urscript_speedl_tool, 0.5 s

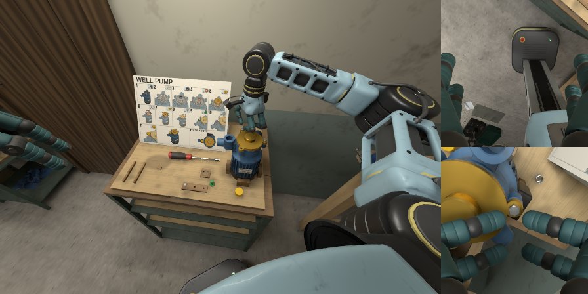R 95 376 420, 0 100 0, -37 0 93, 13, tips 19 -15 110, 19 14 109, -19 14 109, -19 -14 109. L -305 187 123, 0 100 0, 91 0 41, 112, tips 19 66 131, 19 -66 131, -19 -66 131, -19 66 131. Base. Head -24 49. Camera 1392, 0 75 66, 100 0 0

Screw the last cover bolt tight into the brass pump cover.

speedl(in_tool([0.162, 0.003, -0.017, 0.00, 0.00, -0.70]), a=5) # right
rq_move(226) # right
set_thumb([0.000, 0.000, 0.000]) # right
set_index([0.000, 0.000, 0.000]) # right
set_middle([0.000, 0.000, 0.000]) # right
set_ring([0.000, 0.000, 0.000]) # right
speedl(in_tool([0.000, 0.000, 0.000, 0.00, 0.00, 0.00]), a=5) # left
rq_move(0) # left
set_thumb([0.000, 0.000, 0.000]) # left
set_index([0.000, 0.000, 0.000]) # left
set_middle([0.000, 0.000, 0.000]) # left
set_ring([0.000, 0.000, 0.000]) # left
set_base([0.000, 0.000, 0.000])
set_head([0.00, 0.00])
